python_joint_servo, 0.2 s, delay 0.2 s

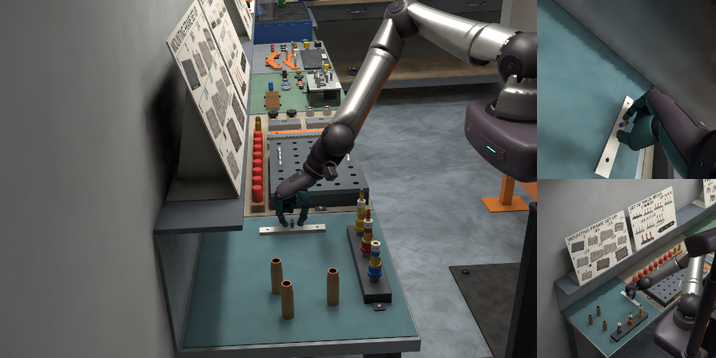R joints 62 83 48 104 32 -31 -92, 537 -131 29, 0 0 -100, 100 -7 0, 11, tips 15 28 125, 15 64 126, 6 44 74, -10 40 66, -22 39 59. Torso joints 877. Base. Camera 650 1075 753, -5 -89 -45, -100 8 -6
arm.servo_j([1.086, 1.457, 0.846, 1.814, 0.556, -0.549, -1.605])
arm.gripper.move(0.011)
arm.move_thumb(0.015, 0.028, 0.125)
arm.move_index(0.015, 0.064, 0.126)
arm.move_middle(0.006, 0.044, 0.074)
arm.move_ring(-0.010, 0.040, 0.066)
arm.move_little(-0.022, 0.039, 0.059)
torso.move(0.877)
base.move(0.000, 0.000, 0.000)

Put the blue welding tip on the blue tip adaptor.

arm.servo_j([1.087, 1.460, 0.846, 1.813, 0.552, -0.551, -1.604])
arm.gripper.move(0.002)
arm.move_thumb(0.015, 0.034, 0.125)
arm.move_index(0.015, 0.058, 0.126)
arm.move_middle(0.006, 0.044, 0.073)
